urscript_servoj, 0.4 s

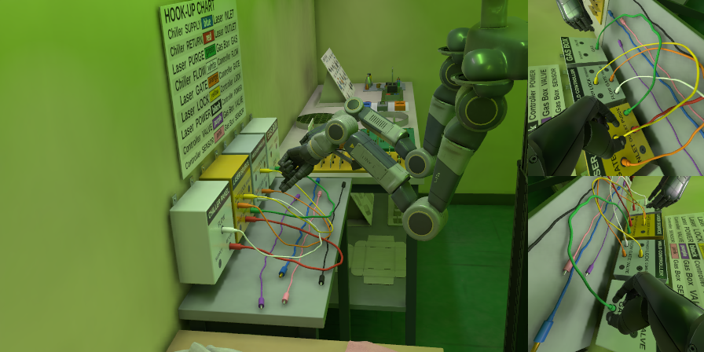R joints 14 22 19 92 40 -82 -114, 566 -319 114, 68 -23 -70, 34 94 1, 9, tips 15 30 124, 15 64 125, 7 44 74, -10 41 66, -21 39 59. L joints -5 25 -15 104 4 -78 -66, 562 87 171, 64 38 -66, -37 91 17, 9, tips 15 -30 124, 15 -64 125, 7 -44 74, -10 -40 66, -21 -39 59. Torso joints 648. Base. Camera 266 1499 730, 23 -91 -34, -97 -21 -8
servoj([0.2400, 0.3918, 0.3349, 1.6077, 0.7035, -1.4239, -1.9868]) # right
rq_move(231) # right
set_thumb([0.015, 0.030, 0.124]) # right
set_index([0.015, 0.064, 0.125]) # right
set_middle([0.007, 0.044, 0.074]) # right
set_ring([-0.010, 0.041, 0.066]) # right
set_little([-0.021, 0.039, 0.059]) # right
servoj([-0.0892, 0.4433, -0.2578, 1.8152, 0.0672, -1.3571, -1.1537]) # left
rq_move(231) # left
set_thumb([0.015, -0.030, 0.124]) # left
set_index([0.015, -0.064, 0.125]) # left
set_middle([0.007, -0.044, 0.074]) # left
set_ring([-0.010, -0.040, 0.066]) # left
set_little([-0.021, -0.039, 0.059]) # left
set_torso([0.648])
set_base([0.000, 0.000, 0.0000])

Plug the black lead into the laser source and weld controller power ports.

servoj([0.1626, 0.2067, 0.3439, 1.8290, 0.5768, -1.2513, -1.7303]) # right
rq_move(232) # right
set_thumb([0.015, 0.029, 0.124]) # right
servoj([-0.0936, 0.3244, -0.2437, 1.9951, -0.1697, -1.4130, -0.9412]) # left
set_thumb([0.015, -0.029, 0.124]) # left
set_middle([0.006, -0.044, 0.073]) # left
set_ring([-0.010, -0.041, 0.066]) # left
